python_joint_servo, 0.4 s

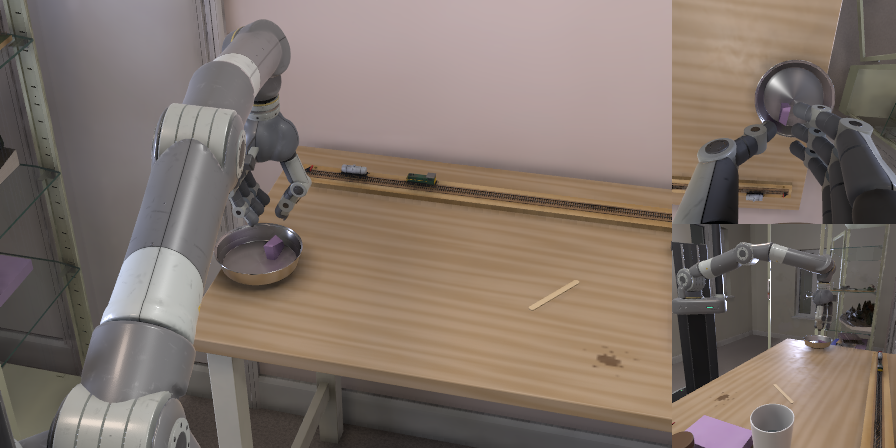R joints -52 65 6 40 -33 90 -107, 505 612 119, 0 0 -100, -72 69 0, 19, tips 0 -22 176, 30 20 178, 0 20 178, -30 20 178. Torso joints 698. Camera -107 -823 1131, 38 74 -56, 88 -48 -4
arm.servo_j([-0.903, 1.127, 0.111, 0.697, -0.568, 1.573, -1.869])
arm.gripper.move(0.019)
arm.move_thumb(0.000, -0.022, 0.176)
arm.move_index(0.030, 0.020, 0.178)
arm.move_middle(0.000, 0.020, 0.178)
arm.move_ring(-0.030, 0.020, 0.178)
torso.move(0.698)

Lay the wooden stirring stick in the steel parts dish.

arm.servo_j([-0.904, 1.130, 0.111, 0.694, -0.569, 1.575, -1.870])
arm.gripper.move(0.034)
arm.move_thumb(0.000, -0.034, 0.180)
arm.move_index(0.030, 0.034, 0.181)
arm.move_middle(0.000, 0.032, 0.182)
arm.move_ring(-0.030, 0.034, 0.182)
